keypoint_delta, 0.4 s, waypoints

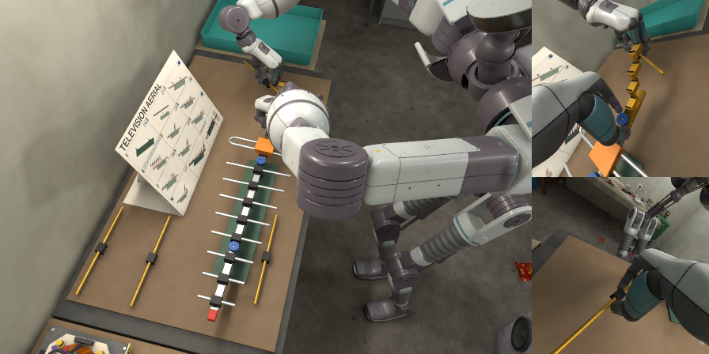R 50 1008 1164, 0 100 0, 91 0 -42, 14, tips 24 34 153, 25 81 154, 9 56 78. L 56 1008 938, 1 100 1, 60 0 -80, 20, tips 23 -29 153, 23 -85 155, 9 -54 86. Base. Camera 1119, 4 80 59, 100 -5 0

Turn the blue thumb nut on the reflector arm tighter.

R501500501512500494486500505t506539485i506461483m500499501 L502500500501500507499500493t499499500i500501500m500500505 B500500500
